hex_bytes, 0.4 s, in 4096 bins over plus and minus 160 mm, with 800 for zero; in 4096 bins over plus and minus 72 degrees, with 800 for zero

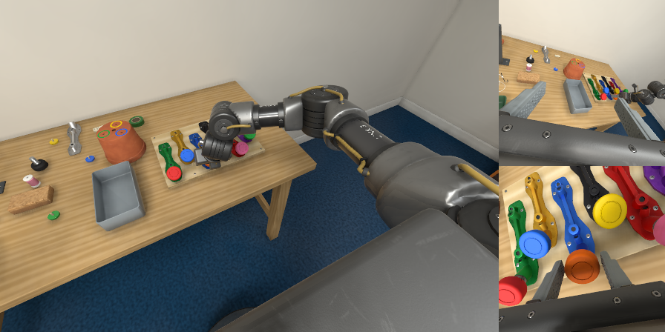R -143 572 519, -27 82 50, 94 10 34, 58. L -530 272 69, 3 31 95, 97 -25 5, 110. Base. Camera 622, 0 76 65, 100 0 0

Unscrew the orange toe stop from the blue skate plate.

7FD8028027F67F2D4B79B800800800800800800000800800800
